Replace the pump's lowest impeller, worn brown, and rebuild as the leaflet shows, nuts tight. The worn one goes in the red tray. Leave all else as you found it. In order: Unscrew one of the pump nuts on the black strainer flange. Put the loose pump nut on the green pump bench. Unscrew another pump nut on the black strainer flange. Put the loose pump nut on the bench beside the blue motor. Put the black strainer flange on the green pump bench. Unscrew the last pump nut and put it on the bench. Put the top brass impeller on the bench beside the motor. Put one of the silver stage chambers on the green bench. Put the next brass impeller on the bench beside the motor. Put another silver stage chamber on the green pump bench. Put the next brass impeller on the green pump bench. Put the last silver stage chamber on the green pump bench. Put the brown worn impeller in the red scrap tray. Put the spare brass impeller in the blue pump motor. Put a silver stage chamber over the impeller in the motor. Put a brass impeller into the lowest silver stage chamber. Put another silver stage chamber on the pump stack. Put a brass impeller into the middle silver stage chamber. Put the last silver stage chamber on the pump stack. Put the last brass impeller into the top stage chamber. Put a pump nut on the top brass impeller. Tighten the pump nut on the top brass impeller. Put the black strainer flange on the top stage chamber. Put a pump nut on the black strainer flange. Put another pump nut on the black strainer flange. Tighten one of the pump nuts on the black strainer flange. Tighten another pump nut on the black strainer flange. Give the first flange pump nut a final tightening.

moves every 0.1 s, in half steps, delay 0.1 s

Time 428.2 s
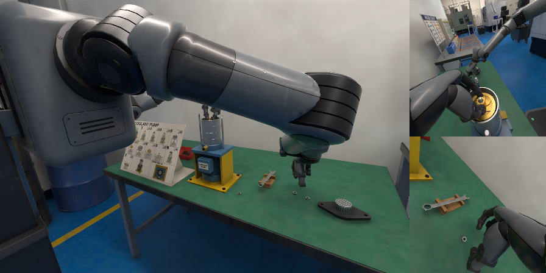C516 R583600416500600500529500596024t517515609i526567609m506544575r487540566e540513321 L504539461482591463411500545006t518470623i525441625m506455564r486457556e416520454

R500506500t500511499
R500506500t500505500i500499500
R502508501t500500499i500497499m500500499r500500499
R501508503t500499500i500499500m500501500r500500501 Lt501486496
R499506502t500503500m500500501
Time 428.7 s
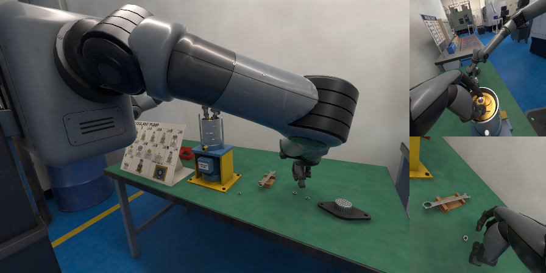C516 R583602416500600500529501596013t517524607i525564608m506544574r487540566e540514322 L504539461482591463411500545006t518470623i525441625m506455564r486457556e416520454

R500506500m500500501r500500501
R500508500t500504500
R499508502t500502499i500498499m500500499r500500499 L501500503
R499508502t500501500i500501500r500500499
R502506501t500501500i500499500
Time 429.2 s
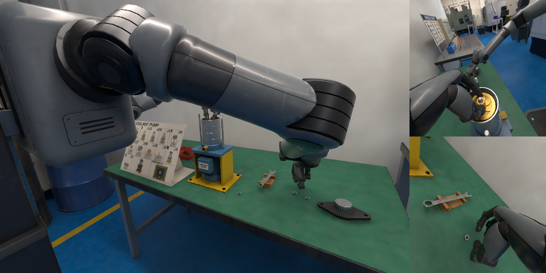C516 R583603416500600500529501596008t517528607i525563608m506544575r487540567e539515322 L504539461482591463411500545006t517470623i525441625m506455564r486457556e416520454

R502506501i500501501r500500501
R500506500m500500501r500500501
R500508500
R500508500
R499508502e501498506
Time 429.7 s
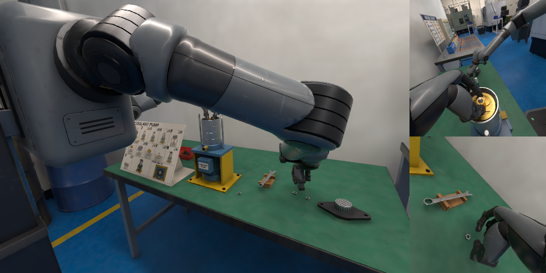C516 R583605416500600500529500596008t517529607i525563609m506544575r487540567e539516323 L504539461482591463411500545006t517470623i525441625m506455564r486457556e416520454

R499508502
R502506501
R500506500
R500504500
hold
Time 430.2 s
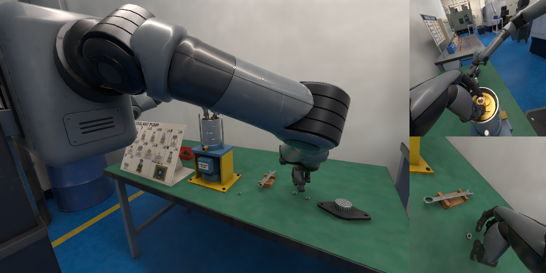C516 R583607416500600500529500596008t517529607i525563609m506544575r487540567e539516324 L504539461482591463411500545006t517470623i525441625m506455564r486457556e416520454

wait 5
R502502501
hold
hold
hold
R499502502
R497506505500498500500
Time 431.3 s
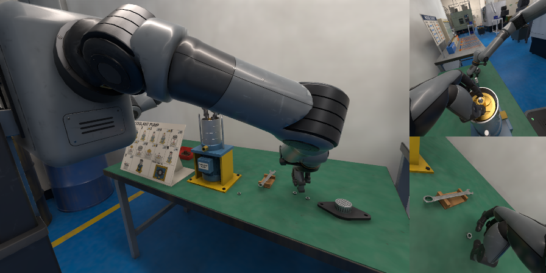C516 R583607416500600500529500596008t517529607i525563609m506544575r487540567e539517325 L504539461482591463411500545006t517470623i525441625m506455564r486457556e416520454

R499510506500496500500
R499510506
R497510505500496500500
R497510505
R499510506500496500500
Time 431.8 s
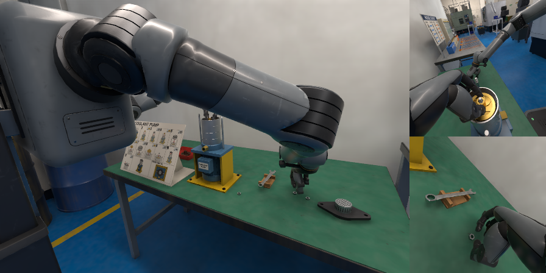C516 R583610417500600500526500597008t517529607i525563609m506544575r487540567e538518326 L504539461482591463411500545006t517470623i525441625m506455564r486457556e416520454

R499510506500496500500
R499510506500496500500
R497510505
R498510503
R499512502
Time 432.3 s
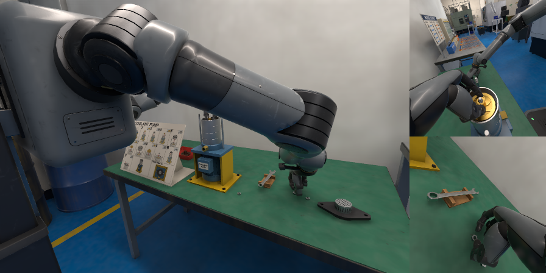C516 R582613418500600500524500597008t517529607i525563609m506544575r487540567e538519329 L504539461482591463411500545006t517470623i525441625m506455564r486457556e416520454

R499512502
R502510501
R502508501
R500506500
R500506500
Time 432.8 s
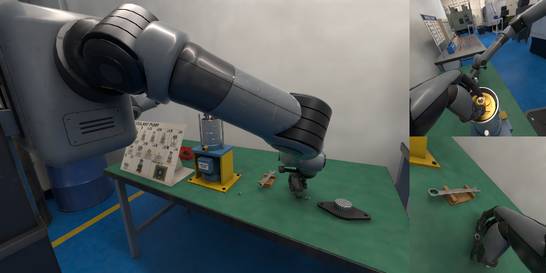C516 R582615418500600500524500597008t517529607i525563609m506544575r487540567e537521331 L504539461482591463411500545006t517470623i525441625m506455564r486457556e416520454

R500500500 L500500500
hold
L501500503
hold
hold
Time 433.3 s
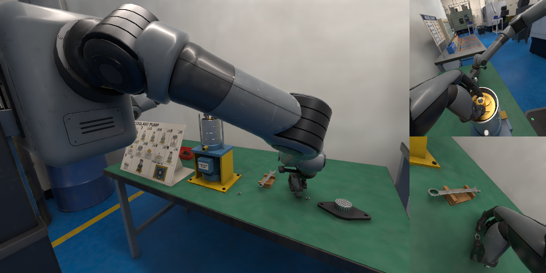C516 R582615418500600500524500597008t517529607i525563609m506544575r487540567e537521331 L504539461482591463411500545006t516470623i525441625m506455564r486457556e416520454

hold
Lt504486496
Rt500504500i500495500
hold
Ri500495500
Rt500503500i500495500
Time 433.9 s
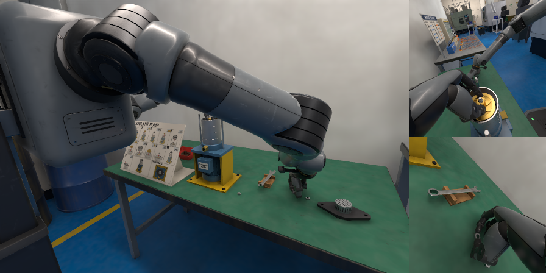C516 R582615418500600500524500597003t517532607i525559609m506544575r487540567e537521331 L504539461482591463411500545006t517470623i525441625m506455564r486457556e416520454

Rt500498500i500499500
R498502499500498500500t500500499i500498499m500500499r500500499
Rt501504498i500496497m500500497r500500497
Rt501507497i500494496
Rm500500497r500500497 Lt502487497i499512496
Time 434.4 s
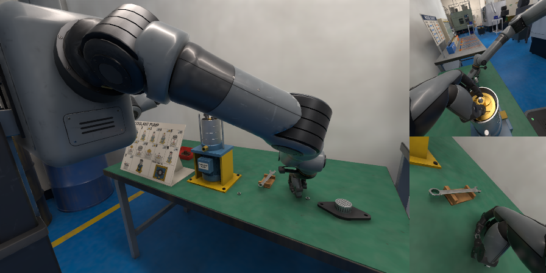C516 R582615418500600500523500597002t517532607i525557608m506544573r487540565e537521331 L504539461482591463411500545006t517470623i525441625m506455564r486457556e416520454

Rt501507498i499493497m500500497r500500497 Lt501494498i499506498
Rm500500497r500500497 Lt500501500i500500499
Rm500500497r500500497 Li500499500
Rt501507497m500500497r500500497 Lt500502500i500499500
Lt500502500i500498500
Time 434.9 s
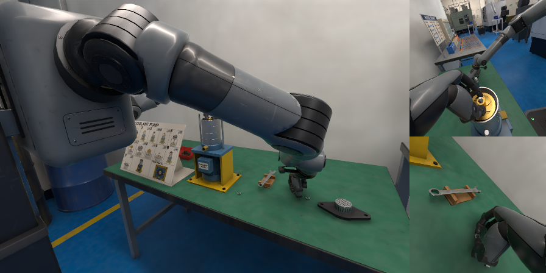C516 R582615418500600500523500597001t517533607i525557609m506544569r487540561e537521331 L504539461482591463410500545009t517472623i525439625m506455564r486457556e416520454

Rm500500497r500501497 Lt500503500i500497500
Lt500502500
Rm500500497 Lt501500500i500497500m500501503r500501502
Rm500501498r500501499 Lt500499500m500501507r500502506
Lm500502507r500503507
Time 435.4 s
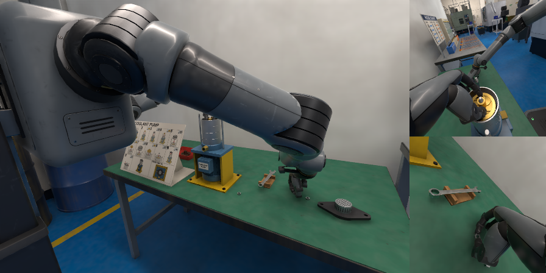C516 R582615418500600500523500597001t517533607i525557609m506544565r487541557e537521331 L504539461482591463411500545012t517474623i525435625m506456565r487458558e416520454

Lm500500506r500502506
Lm500500505r500500504
R500488500 L500484500r500500503
R501470498500498500500 L501460498
R500446500500492500500 L506444487503492499500
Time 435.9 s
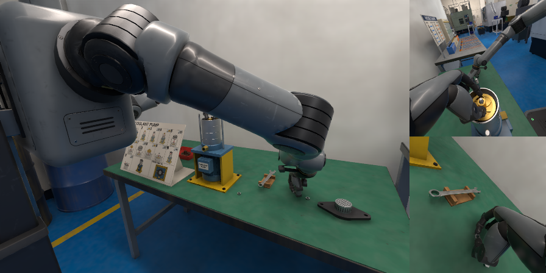C516 R582613418500600500523500597001t517533607i525557609m506545564r487542557e537520330 L504537461482591463411500545012t517474623i525434625m506457574r487460566e416520454

R496426502502484501500 L514442469507482500500
R493410503502478501500 L525462447512474500500
R488400504500476500500 L539494425513470501500
R483398508499474502500t502508498i499492496m500500499r500501500 L546520413513466501500
R478398512499472502500e513452489 L546532413516464500500
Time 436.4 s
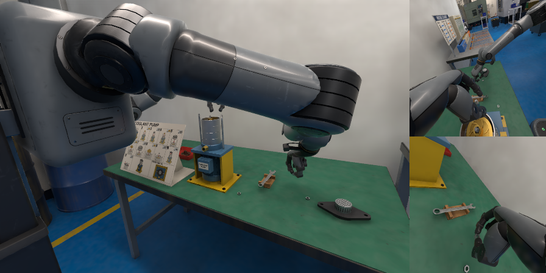C516 R580591419501600500506500600001t517533607i525557609m506545564r487542557e541510323 L511528448488594468403496525012t517473623i525434625m506456575r487460566e417521453

R472400516499470502500e512454496 L545542419518462502500
R467402520500468500500e508460498 L540552424518460502500
R460406523500468500500 L536564430519458500500
R453410527499468502500 L530576439520456498500
R445416532499468502500 L525586452520456498500e501520479
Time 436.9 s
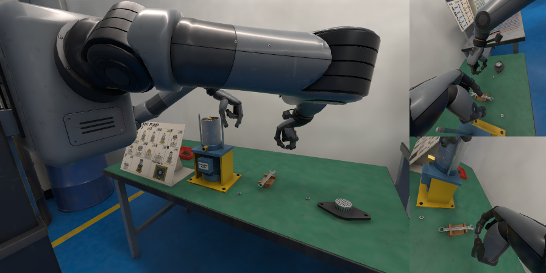C516 R571565424501600500478500597001t517533608i525557610m506545563r486543557e544499321 L523542428496598482401494486012t517473623i525434625m506456575r487460566e419530445

R440422536499468502500 L516594466519456500500e501512487
R434430539499470502500 L510598480519458500500e502506492
R429434543499470502500 L505602489517460499500e506512483
R424442543500470500500 L498602503513470501500
R422450544500470500500 L493602512507484500500
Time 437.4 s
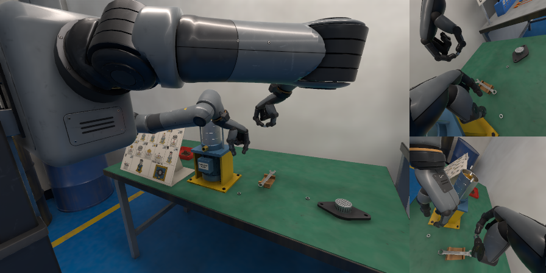C516 R554545434500600500451500587001t517533608i525557610m506545563r486543557e545494329 L527568421500600498414499449012t517473623i525434625m506456575r487460566e420534440

R417458548500472500500 L490598517
R416464549500472500500e496490556 L489592519
R415470551499474502500 L491576515500500500500
R415474551499476502500 L493556507
R413480550500476500500 L496530502
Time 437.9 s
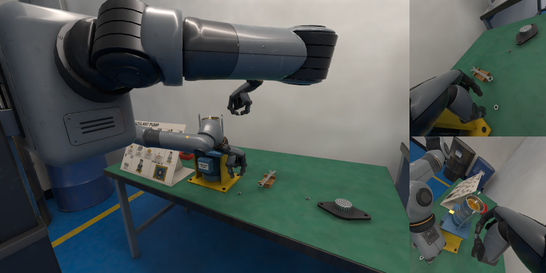C516 R531535448500600500430500571001t517534608i525557610m506545563r486543557e544492343 L525592425500600500416500445012t517473623i525434625m506456575r487460566e416540436

R413482550500476500500 L499512502
R414486548500478500500
R419490549502480501500e475492564
R434498539502482501500e475496555
R455508524500484500500
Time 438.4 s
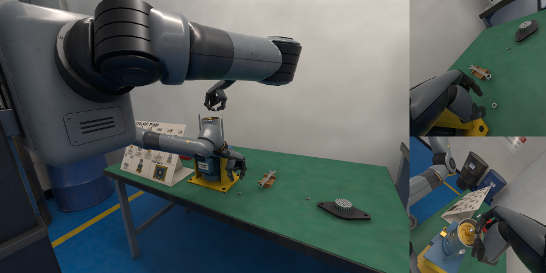C516 R508531461500600500416500555001t517534608i525557610m506545563r486543557e538492361 L524595425500600500416500446012t517473623i525434625m506456575r487460566e415541435

R477510511500488500500
R492504505
hold
hold
hold
Ri499491494
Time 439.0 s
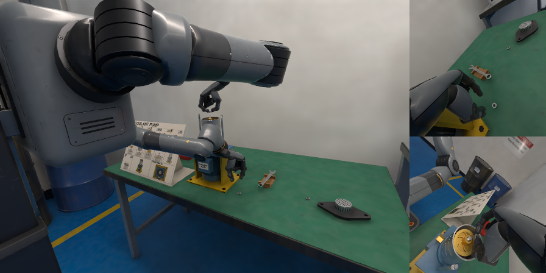C516 R504533463500600500413500549001t517534608i525557610m506545563r486543557e535493367 L524595425500600500416500446012t517473623i525434625m506456575r487460566e415541435

hold
hold
Li500499500
Lt500505501i501493501
Lt500517502i502480502
Lt500530501i503472501
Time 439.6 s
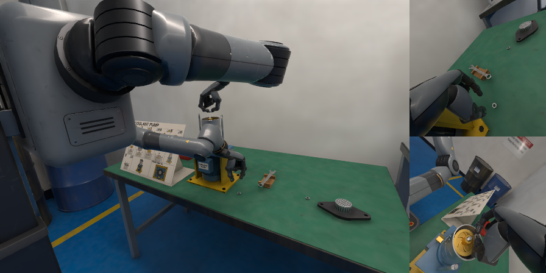C516 R504533463500600500413500549001t517533608i525557610m506545563r486543557e535493367 L524595425500600500416500446013t517474624i525432625m506456575r487460566e415541435

Lt500533498i503472499
Lt500524496i502479496
Li501489497
hold
hold
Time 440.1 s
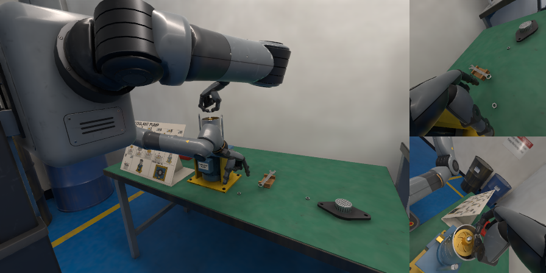C516 R504533463500600500413500549001t517533608i525557610m506545563r486543557e535493367 L524595425500600500416500446068t517511622i529396624m506456575r487460566e415541435

hold
Rt502508496i499490494
R498504496t502509495i499489493
R496508495
R499510494t502510496
R499510494
R498510496
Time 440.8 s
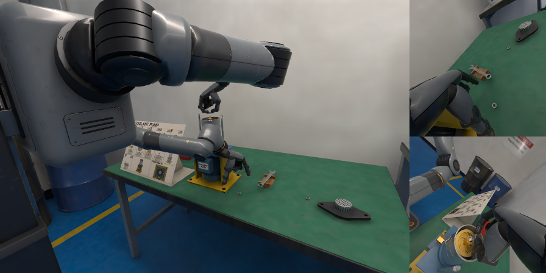C516 R503534462500600500413500549001t517533608i525556609m506545563r486543557e535494366 L524595425500600500416500446071t517513622i529395624m506456575r487460566e415541435

R499508497
R499508497
R500508500
R500506500
R500506500
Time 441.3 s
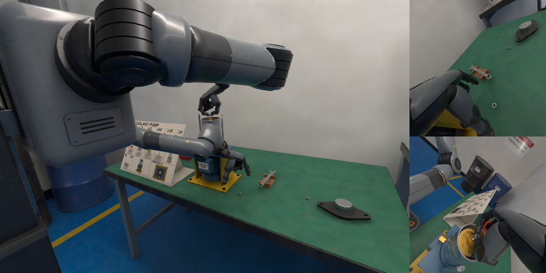C516 R503537462500600500413500549001t517533608i525556609m506545563r486543557e535495365 L524595425500600500416500446071t517513622i529395624m506456575r487460566e415541435

R500506500
R500506500
R500510500
R500500500
hold
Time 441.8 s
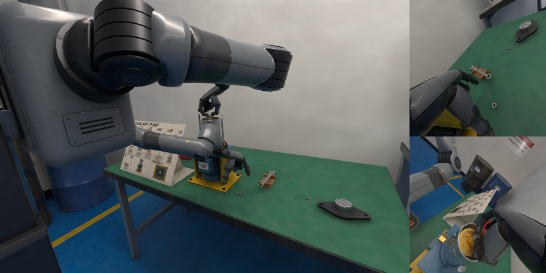C516 R503538462500600500413500549001t517533608i525556609m506545563r486543557e535496365 L524594425500600500416500446071t517513622i529395624m506456575r487460566e415541435

hold
hold
hold
hold
hold
hold
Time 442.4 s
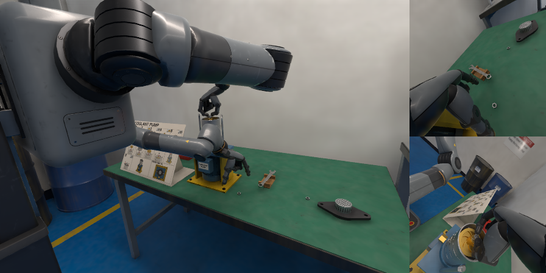C516 R503538462500600500413500549001t517533608i525556609m506545563r486543557e535495366 L524595425500600500416500446071t517513622i529395624m506456575r487460566e415541435

hold
R502502501t502507497i499492495 L500502500t500491502i499508502
R501502503t501502499i500498499 L500506500t500485502i499514502
Rt500499500i500501500 L500508500t500483497i499515498
Rt500502499i500498499m500499512r500497510 L500508500t500488494i499511495
Rt501505498i500495497m500499510r500497509 L500508500t500490488i499510489
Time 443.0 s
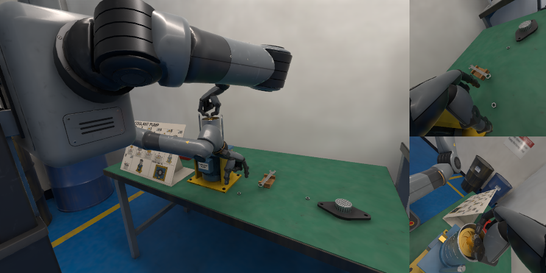C516 R503538462500600500413500549001t517533608i525556609m506545563r486543557e535496366 L524595425500600500416500446050t517499624i528409625m506456575r487460566e415542435

R500502500500502500500i500495498m500500506r500499505 L500508500t500488487i499511486
Rm500500499r500501499 L499506502t500489490i499511489
R500502500500504500500t501506498i500495497m500500497r500500497 L499506502t500489495i499510495
Ri500494497m500500497r500500497 L500506500t500491498i499510499
R500502500500510500500t501507498m500500497r500500497 L501506498t500492500i499506500
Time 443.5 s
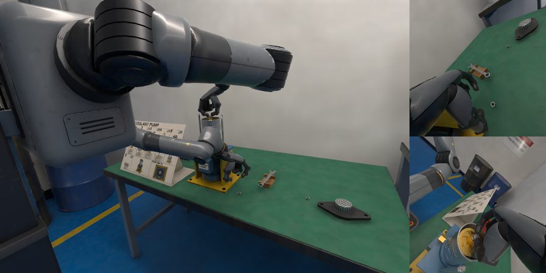C516 R503538462500600500414500551000t517533608i525556609m506544571r487541563e535496365 L524597425500600500416500446024t517481608i526426609m506456575r487460566e415542434

R503504499500544500500t501508497i499493496m500500497r500500497 L500506500t500498499i500501499m500500499
R504504500501582498500 L499506502t500504500i500502500m500500501
R506506499501598498500t501509496i499492495m500500497r500501498 L500506500t500501500i499504500
R504506498500598500500e514508462 L502508501t500498500m500500501
R504506498502600501500 L502508501t500496500i500503500
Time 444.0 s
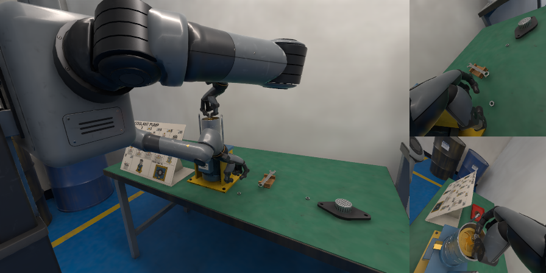C516 R503537462501600500449501586000t517533608i525556609m506544566r487541559e540494356 L524599425500600500416500446016t517478608i526433609m506457575r487460566e415542433

R502506497502602501500t502509497m500501498r500501498 L502506501t500495500
R501506498501606498500 L500506500t501500500
R499504497501612498500 L499506502t501498499i500504498m500500498r500499499
R499504497501616498500 L499506502t500499500i500501500m500500499r500500501
R498504499501616498500 L499508502t500499500i500501500r500500501
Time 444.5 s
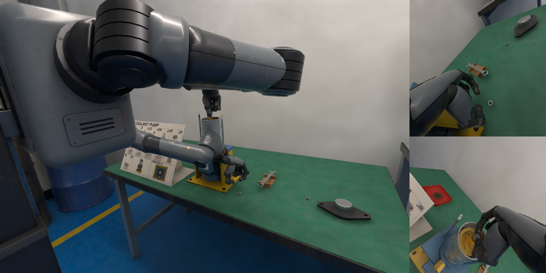C516 R504537461500600500543501590001t516533608i525557609m506545564r486543557e538499359 L524601425500600500416500446010t518473607i525437609m506456575r487460566e415543433

R496504500501606498500 L500508500t500496499i500502499m500500498r500500499
R497504501501566498500 L502508501t500499500i500498500m500500501r500499500
R499504502499524497500 L502508501
L500506500r500500501
L500506500
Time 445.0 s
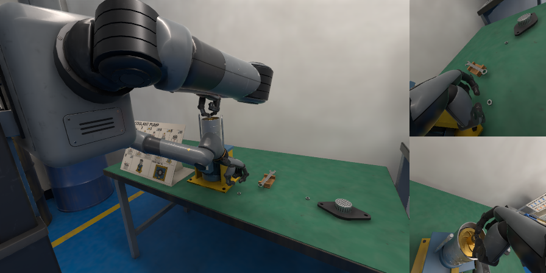C516 R503538460500600500592500539001t515534608i525556609m506545563r486543557e528503373 L524603425500600500416500446007t518470607i525437608m506457574r487459566e415543432

L501508503
L501508503
L499508502
L500506500
L500506500
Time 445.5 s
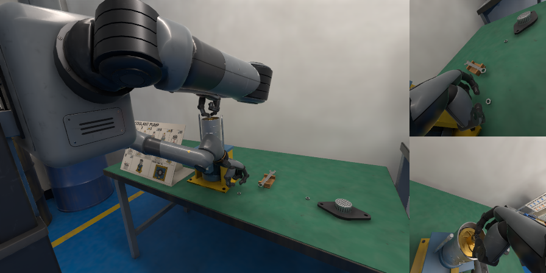C516 R503538460500600500592500539001t515534608i525556609m506545563r486543557e528503374 L524605425500600500416500446008t518471607i526436608m506456575r487460567e415543432

L502506501
hold
hold
Rt504509496 L499502502
hold
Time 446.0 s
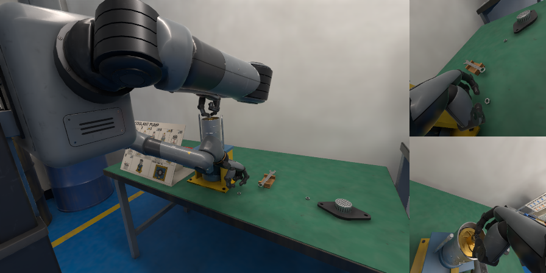C516 R503538460500600500592500539001t515534608i525556609m506545563r486543557e528503374 L524606425500600500416500446008t518471607i526436608m506456575r487460567e416544431

hold
hold
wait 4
L502502501
L503506499
L504510498
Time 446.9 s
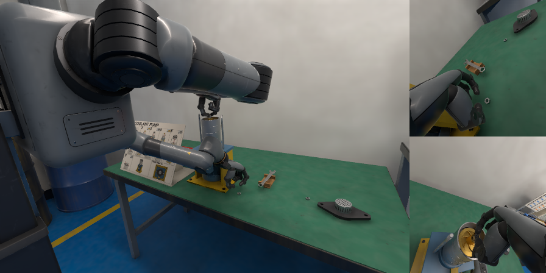C516 R503538460500600500592500539001t516534607i525556609m506545563r486543557e528503374 L524606425500600500416500446008t518471607i526436608m506456575r487460567e416544431

L504510498500502500500
L504510498
L506510499
L506510499
L504510498500502500500
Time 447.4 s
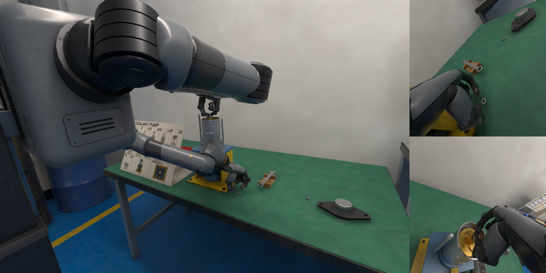C516 R503538460500600500592500539001t516534607i525556609m506545563r486543557e528503374 L526609424500600500416500446008t518471607i526436608m506456575r487460567e417544430

L503512499
L504512498
L503510499
L500510500
L500512500
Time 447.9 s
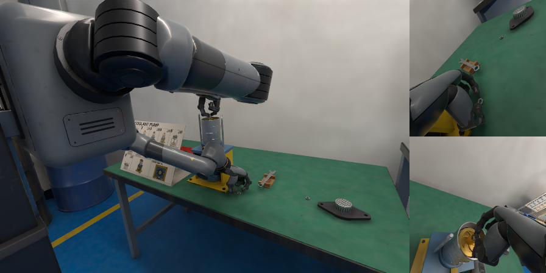C516 R503538460500600500592500539001t516534607i525556609m506545563r486543557e528503374 L526612424500600500415500447008t518471607i526436608m506456575r487460567e418544428

L500510500
L501508503
L501508503
L500508500
L500506500
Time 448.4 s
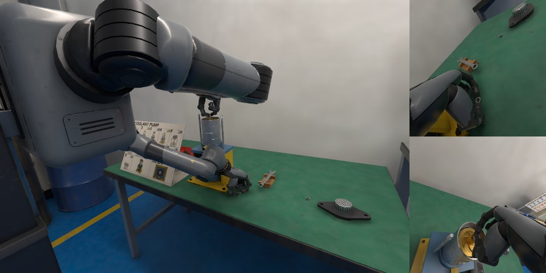C516 R503538460500600500592500539001t516534607i525556609m506545563r486543557e528503374 L526614424500600500415500447008t518471607i526436608m506456575r487460567e419544427

Rt505509496 L500506500
L499508502
R501500503 L500500500
Li500500501
R501502503
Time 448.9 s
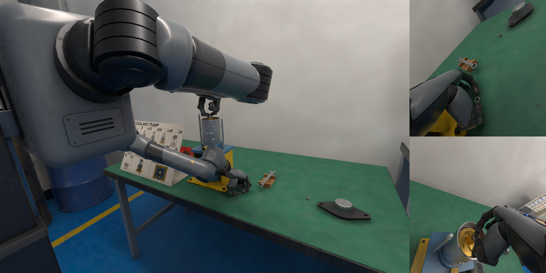C516 R504538460500600500592500539001t517533608i525556609m506545563r486543557e528503374 L526614424500600500415500447008t518471607i526436609m506456575r487460567e419544427

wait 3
L499502502t500497500i500504500
Lt500496500i500505500
L498502503i500505500
Lt500497500i500505500
L501504503i500505500
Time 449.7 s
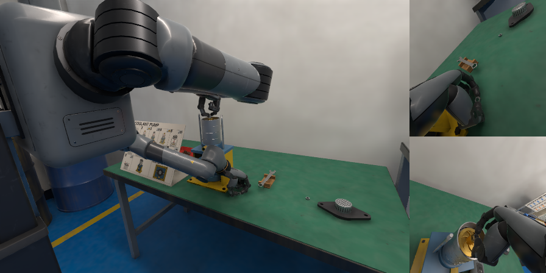C516 R504538460500600500592500539001t517533608i525556609m506545563r486543557e528503374 L526614424500600500415500447002t518468607i525441609m506456575r487460567e418545427

Lt500501499i500501499
Lt501498499i500503498m500500498r500500498
Lt501495497i500505496m500500497r500500497
Lt501494498
Rt503506498i500494497 L500502500t501493498i500507497m500500497r500500497
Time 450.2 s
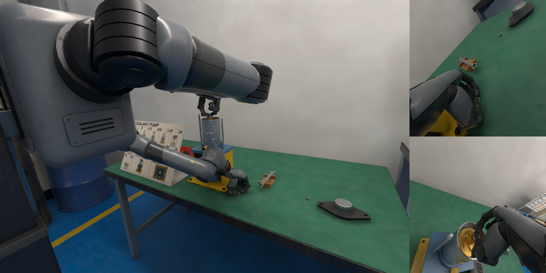C516 R504538460500600500592500539001t517533608i525556609m506545563r486543557e528503374 L526615424500600500415500447001t518467606i525443608m506456573r487459565e418544427

Rt501502499i500498499 Lm500500497r500500497
R499502502t500499500i500501500 Lm500500497
Rt500498500i500502500 Lm500500497r500500497
Rt500497500i500503500 Lm500500497
Rt500497500i500503500
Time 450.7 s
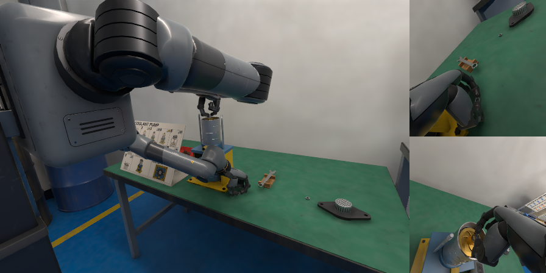C516 R503538460500600500592500539003t517532607i525558609m506545563r486543557e528503374 L526614424500600500415500447001t517467607i525443608m506456568r487459560e418545427

Ri500503500m500499502r500499502 Lm500500497r500499497
Rt500501500m500500506r500499505
R502500501500488500500t500501500m500500506r500498506
R502502504500446500500m500500506r500498506 Lm500499498r500499499
R503502502499404502500m500500505r500499505
